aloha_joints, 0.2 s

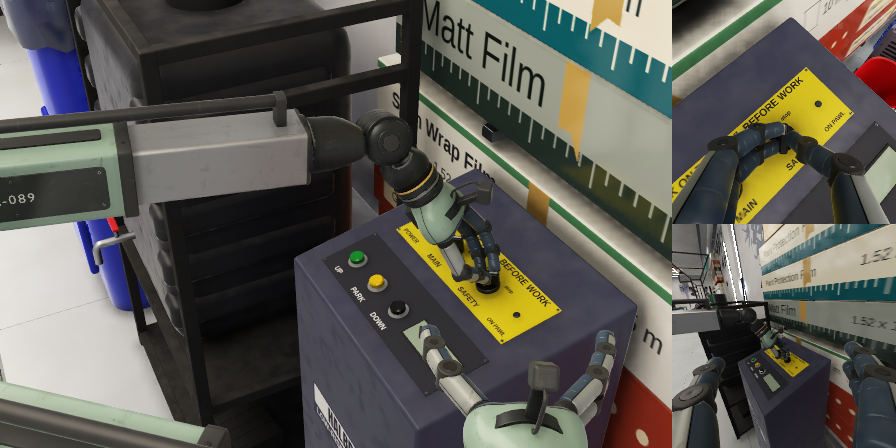R joints 42 89 96 85 -98 0, 568 -310 1154, 54 84 -9, 84 -55 -2, 126, tips 0 -75 146, 12 74 147, -12 74 147. L joints -9 86 182 17 -55 46, 762 -3 945, 49 -31 -82, -70 -70 -15, 2, tips 0 10 145, 12 -8 144, -12 -10 146. Torso joints 672. Camera 213 -712 1666, 34 73 -59, 90 -43 -2
[-0.161, 1.510, 0.182, 0.288, -0.952, 0.800, 0.02, 0.000, 0.010, 0.145, 0.012, -0.008, 0.144, -0.012, -0.010, 0.146, 0.727, 1.560, 0.096, 1.481, -1.719, -0.005, 1.00, 0.000, -0.075, 0.146, 0.012, 0.074, 0.147, -0.012, 0.074, 0.147, 0.672]

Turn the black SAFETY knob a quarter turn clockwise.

[-0.160, 1.512, 0.184, 0.290, -0.963, 0.793, 0.00, 0.000, -0.003, 0.138, 0.012, 0.000, 0.142, -0.012, 0.001, 0.142, 0.726, 1.560, 0.096, 1.481, -1.719, -0.005, 1.00, 0.000, -0.075, 0.146, 0.012, 0.074, 0.147, -0.012, 0.074, 0.147, 0.672]
